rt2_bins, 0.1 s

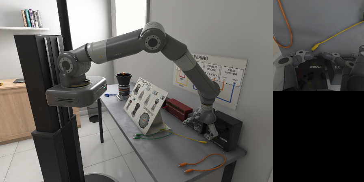R 730 115 53, 6 8 -99, -56 83 4, 26, tips 0 -26 158, 30 125 157, 0 24 160, -30 123 158. Base. Camera 463 -691 579, -14 93 -33, 99 15 1

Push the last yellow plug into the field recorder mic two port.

0 128 126 120 125 132 124 210 128 128 128 128 128 128 128 128 128 128 128 128 128 128 128
